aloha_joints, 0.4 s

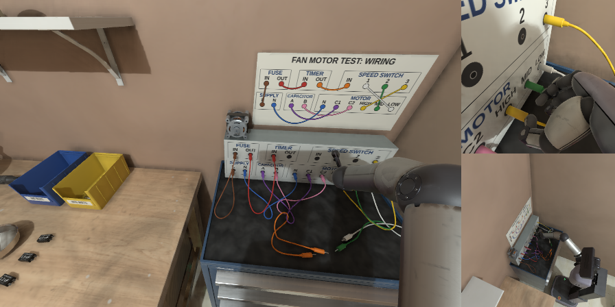R joints 126 18 -3 80 83 27 -9, 652 -373 1026, 65 8 -75, 2 -100 -8, 8, tips 15 25 91, 14 55 92, 6 36 62, -8 34 56. Torso joints 844. Base. Head 6 38. Camera 138 7 1529, 78 8 -62, 10 -100 0
[2.193, 0.321, -0.055, 1.388, 1.440, 0.468, -0.163, 0.10, 0.015, 0.025, 0.091, 0.014, 0.055, 0.092, 0.006, 0.036, 0.062, -0.008, 0.034, 0.056, 0.844, 0.000, 0.000, 0.000, 0.099, 0.661]

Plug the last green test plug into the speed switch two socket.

[2.357, 0.463, -0.113, 1.558, 1.007, 0.245, -0.151, 0.10, 0.015, 0.024, 0.091, 0.014, 0.054, 0.092, 0.006, 0.036, 0.062, -0.008, 0.034, 0.056, 0.843, 0.000, 0.000, 0.000, 0.098, 0.661]
